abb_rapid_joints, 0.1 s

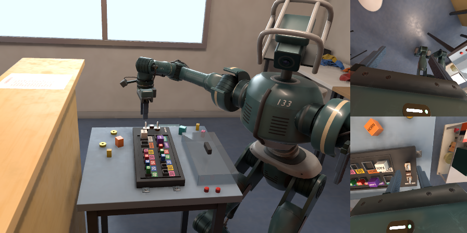R joints 131 93 -114 117 -84 106 51, 326 -432 103, 1 0 -100, -43 -90 -1, 40. L joints -11 126 26 91 126 -99 16, 391 408 261, 0 0 -100, 0 -100 0, 110. Torso joints 254. Base. Camera 1020 497 620, -62 -66 -41, -75 66 6
T_ROB_R: MoveAbsJ [131.5,92.9,-114.1,117.2,-83.6,105.9,51.1], vmax, fine, tool0;
T_ROB_R: g_MoveTo 39.6;
T_ROB_L: MoveAbsJ [-11.3,125.9,26.1,91.5,125.9,-99.1,16.4], vmax, fine, tool0;
T_ROB_L: g_MoveTo 110.0;
Set_torso [253.6];
Set_base [0.0,0.0,0.0];

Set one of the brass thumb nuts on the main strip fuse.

T_ROB_R: MoveAbsJ [128.3,86.9,-114.9,105.2,-84.7,102.4,34.9], vmax, fine, tool0;
